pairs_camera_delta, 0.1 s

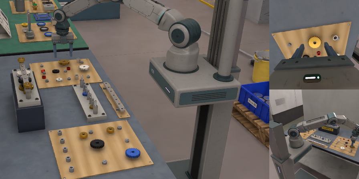R -387 -190 2095, -5 89 46, 96 -9 28, 72. Base. Camera 870, 5 -89 -46

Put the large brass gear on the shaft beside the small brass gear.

position x=+0 y=+10 z=+5 rotation rx=+0.3 ry=-0.1 rz=+0.3 | base forward=+0 left=+0 turn_left=+0.0
